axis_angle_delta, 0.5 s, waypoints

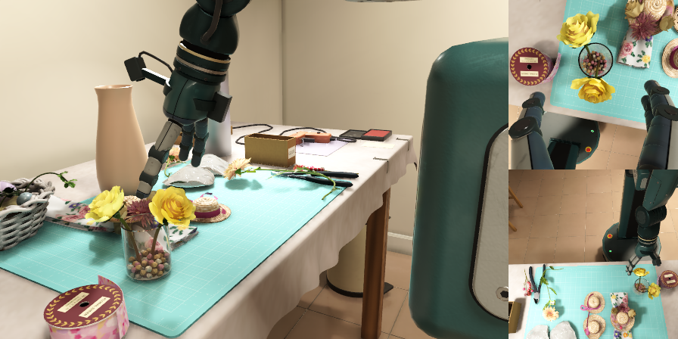R 490 -95 907, 38 6 -92, 25 -97 4, 106, tips 0 -62 122, 10 61 123, -10 61 123. Camera 138 290 1055, 49 -82 -28, -86 -51 -3

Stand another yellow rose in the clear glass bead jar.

position: -0.5 -0.1 6.9; rotation: 0.37 -0.92 0.12 3.8; thumb: 0.0 -0.1 0.0; index: 0.0 0.2 0.0; middle: 0.0 0.2 0.0
